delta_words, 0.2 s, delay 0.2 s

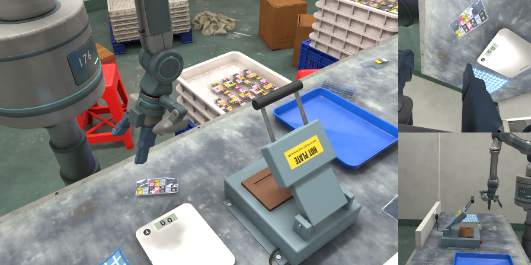R -181 579 606, -32 93 -21, 67 6 -74, 90. Camera 762, -4 64 77, 100 6 0

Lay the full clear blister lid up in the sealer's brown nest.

R right 4 down 43 away 15 tipnear 7 cw 15 tipleft 7 close 22
